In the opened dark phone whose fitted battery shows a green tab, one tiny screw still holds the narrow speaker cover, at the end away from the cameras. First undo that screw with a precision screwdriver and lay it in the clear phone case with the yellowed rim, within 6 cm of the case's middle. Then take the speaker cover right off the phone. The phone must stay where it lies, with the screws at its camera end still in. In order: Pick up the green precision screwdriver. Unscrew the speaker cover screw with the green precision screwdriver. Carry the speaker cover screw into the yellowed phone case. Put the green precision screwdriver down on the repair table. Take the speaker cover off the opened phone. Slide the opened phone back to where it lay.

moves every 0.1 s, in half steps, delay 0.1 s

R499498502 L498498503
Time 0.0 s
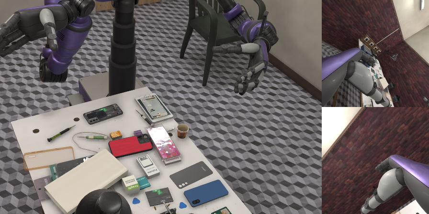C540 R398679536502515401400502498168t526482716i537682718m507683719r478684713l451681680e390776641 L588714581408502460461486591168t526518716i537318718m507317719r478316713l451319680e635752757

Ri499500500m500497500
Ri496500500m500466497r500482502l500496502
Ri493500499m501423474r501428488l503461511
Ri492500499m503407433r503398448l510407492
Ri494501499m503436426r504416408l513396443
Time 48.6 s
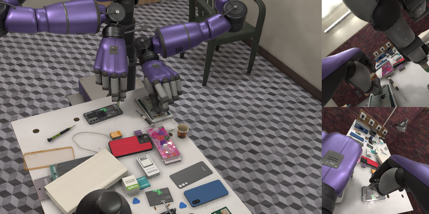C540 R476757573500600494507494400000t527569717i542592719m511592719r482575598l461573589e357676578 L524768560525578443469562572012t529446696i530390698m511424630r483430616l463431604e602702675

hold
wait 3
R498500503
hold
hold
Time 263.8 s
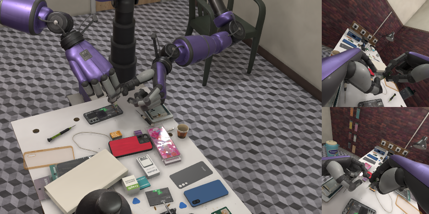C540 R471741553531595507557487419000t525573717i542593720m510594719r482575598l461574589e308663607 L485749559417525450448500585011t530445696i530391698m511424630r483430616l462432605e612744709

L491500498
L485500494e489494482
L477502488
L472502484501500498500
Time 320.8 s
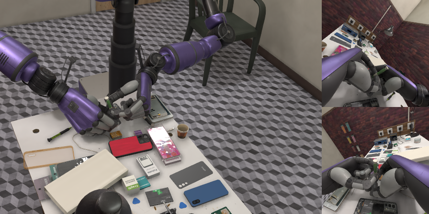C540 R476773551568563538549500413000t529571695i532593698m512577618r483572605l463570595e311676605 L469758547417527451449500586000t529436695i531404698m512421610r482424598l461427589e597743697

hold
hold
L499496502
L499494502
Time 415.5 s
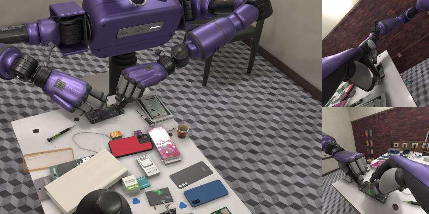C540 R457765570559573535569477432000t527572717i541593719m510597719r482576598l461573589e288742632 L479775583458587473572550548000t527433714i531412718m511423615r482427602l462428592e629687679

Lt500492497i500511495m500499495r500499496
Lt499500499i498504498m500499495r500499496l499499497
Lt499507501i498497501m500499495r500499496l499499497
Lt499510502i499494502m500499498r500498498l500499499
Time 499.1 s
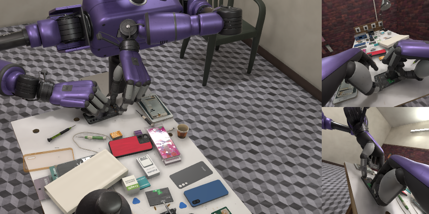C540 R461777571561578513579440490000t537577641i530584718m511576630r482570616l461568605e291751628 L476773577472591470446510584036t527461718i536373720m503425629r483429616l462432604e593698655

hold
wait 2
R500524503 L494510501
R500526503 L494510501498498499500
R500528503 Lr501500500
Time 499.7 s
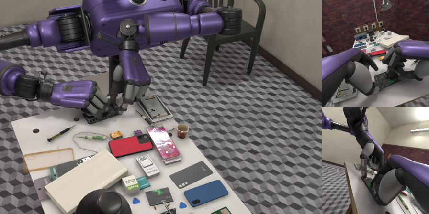C540 R461777571561578513579440490000t537577641i530584718m511576630r482570616l461568605e291751628 L476773577471591470446511584036t527461718i536373720m503425629r482430616l462432604e594699655

R500530503 L494508501t502505500
R500532503
R502532504 L494508501498498499500
R503534502 L497506500
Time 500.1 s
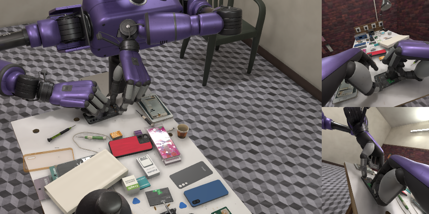C540 R461777571562578512579439490000t537577641i530585718m511576630r482570616l461568605e290751628 L476773577471591470446511583036t527461717i536373720m503425629r483429616l462432604e593699655

R503536502 L497506500500500500500
Ri503482492 Lt501504501
Lr499500500
Ri503481492 Lt501503501
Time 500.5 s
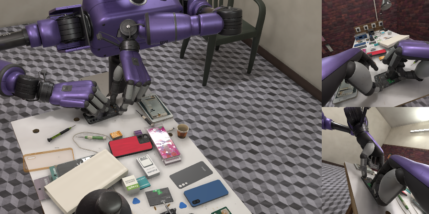C540 R461777571562578512579439490000t537577641i530585718m511576630r482570616l461568605e290752628 L476773577471591470446510584036t528462718i536373720m503425629r483429616l462432604e594699655

Ri504480492
hold
hold
L494504501497498498500
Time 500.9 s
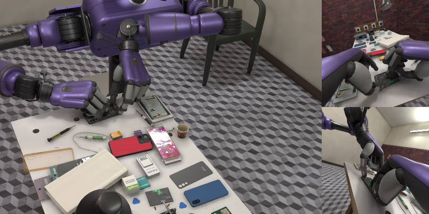C540 R461777570562578512578439490000t537577641i532585718m511576630r482570616l461568605e290752629 L476773577471591470446510584036t527461718i536373720m503425629r482430616l462432604e594699655

Ri501481492 L493504502495498496500t501503501
L493504502495500496500r501500500
L495506504495500496500
R503536502i503481492
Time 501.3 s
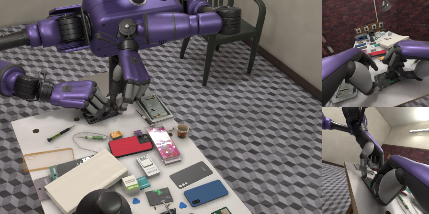C540 R461777571562578512579439490000t537577641i530585718m511576630r482570616l461568605e290752628 L476773577473591468446513583036t527461718i536373720m503425629r483430616l462432604e592698655

L494506501
Lt501505500
Ri503480492
hold
Ri503481492 Lt501505501r499500500
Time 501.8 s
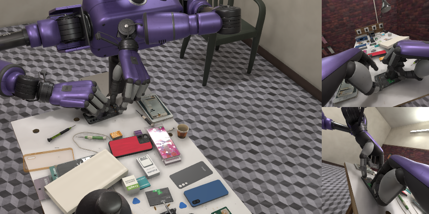C540 R461777571562578513579439490000t537577641i530585718m511576630r482570616l461568605e290752628 L476773577473591468446514583036t528461718i536373720m503425629r483430616l462432604e592698655

hold
hold
Ri503481492 L494506501497500498500
Ri503480492 L493506502494500498500e496500499
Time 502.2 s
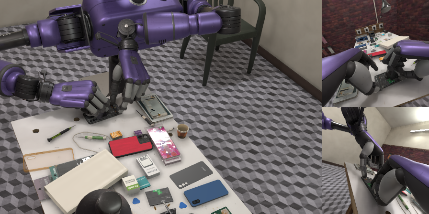C540 R461777571562578512579439490000t537577641i530585718m511576630r482570616l461568605e290752628 L476773577474591467446515583036t528461718i536373720m503425629r482430616l462432604e592697655

L493506502492498497500e494500498
Re513490472 L495506504494498495500t501505500
Ri503481492 Lt501506500
Ri503482492 Lr501500500
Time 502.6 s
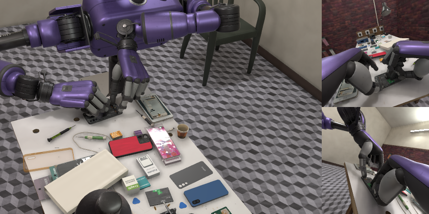C540 R461777571562578513579439490000t537577641i530584718m511576630r482570616l461568605e291752628 L475772577476590463446519582035t528461718i536373720m503425629r482430616l462432604e590695655

L496506499
Ri503480492
Ri502483493 Lt501505501
Ri503482492
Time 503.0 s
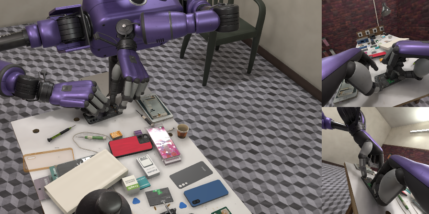C540 R461777571562578512579439490000t537577641i530585718m511576630r482570616l461568605e290753628 L475772577476590463446519582036t528461717i536373720m503425629r483430616l462432604e590695655

Ri503481492 Lt501504501
Ri503482493 Lt500504501
Ri502484493 Lr499500500
Ri503482492 L497506500498500499500
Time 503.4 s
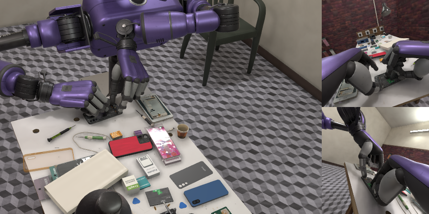C540 R461777571562578512578439490000t537577641i530585718m511576630r482570616l461568605e290753629 L475772577476590463446519582035t528461718i536373720m503425629r483430616l462432604e590695655

Ri503480492 L496506502495500496500
Ri504477491 L495506504495500496500
Ri503480492 L495506504495500496500
Ri503481492
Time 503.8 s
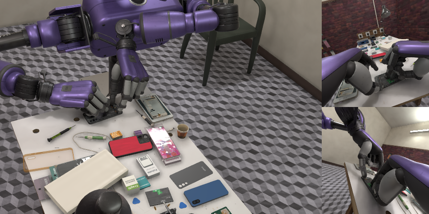C540 R461777571562578512579439490000t537577641i530584718m511576630r482570616l461568605e291753628 L475772578478589461447523582035t528461718i536373720m503425629r482430616l462432604e588694655

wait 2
Ri503481492 Lr501500500
Ri503480492
hold
Ri503481492
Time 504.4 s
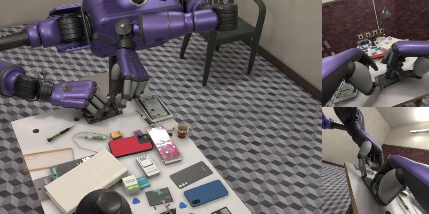C540 R461777571562578512579439490000t537577641i530585718m511576630r482570616l461568605e290753628 L475772578478589460447523582035t528461718i536373720m503425629r483430616l462432604e588694655

Ri503482492
hold
Ri503480492 L496506502497500498500t499505501
L496504502495500496500r499500500
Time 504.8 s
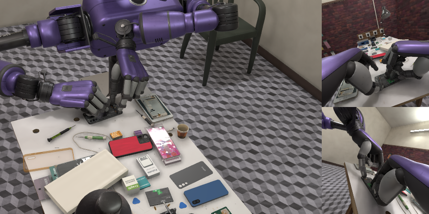C540 R461777571562578512579439490000t537577641i530585718m511576630r482570616l461568605e291753628 L475772578478589460447523582035t528461718i536373720m503425629r483430616l462432604e588694655

L495504504495500496500
Ri503482492 L495506504495500496500t499505500
Ri503482492 Lt499506500
hold
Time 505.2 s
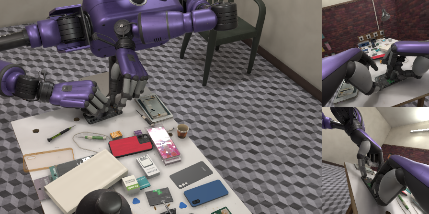C540 R461777571562578513579439490000t537577641i530584718m511576630r482570616l461568605e291752628 L475771578479588457448527581035t528460718i536373720m503425629r482430616l462432604e587693655

Ri503483493
Ri502484493 Lt499506501
hold
hold
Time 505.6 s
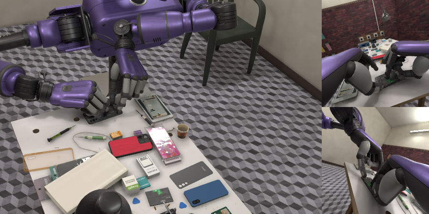C540 R461777571562577512578439490000t537577641i530586718m511576630r482570616l461568605e290753629 L475771578480588457448527581035t528460718i536373720m503425629r482430616l462432604e586693655

Ri502486494 L498506499r501500500
Ri502486495
Ri501487495 L498508499
Ri501486495
Ri502484493
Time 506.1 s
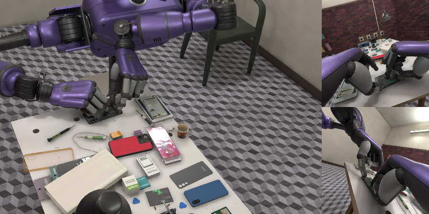C540 R461777571562577512578439490000t537577641i530587719m511576630r482570616l461568605e290753629 L475771578480588457448527581036t528461718i536373720m503425629r483430616l462432604e586693655

Ri502483493 L498508499
hold
Ri502486494 Lr499500499
Ri502485494
Ri502486494
Ri501487495
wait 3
L500508497
Ri502486495 Lr501500500
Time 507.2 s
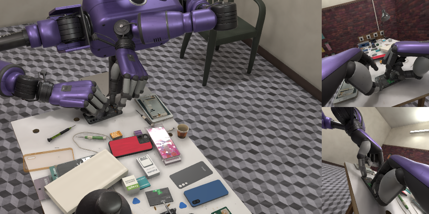C540 R461777571562577512578439490000t537577641i530587719m511576630r482570616l461568605e290753629 L475771578480588457448527581036t528461718i536373720m503425629r482430616l462432604e587693655

L500510497
Ri502485494
Ri502483493 Lt499504500
hold
Ri502485494
Lt499503501r499500500
hold
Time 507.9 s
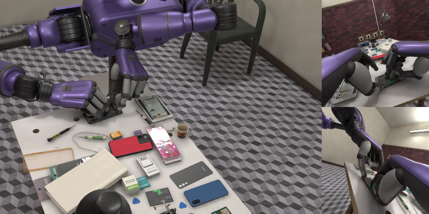C540 R461777571562577512578439490000t537577641i530586719m511576630r482570616l461568605e290753629 L475771577479588458448527581036t528462718i536373720m503425629r482430616l462432604e587694655

Lt499502501
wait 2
L501510496500498500500
L502512494503498502500
L502512494504500501500
L502512494504500501500r501500500
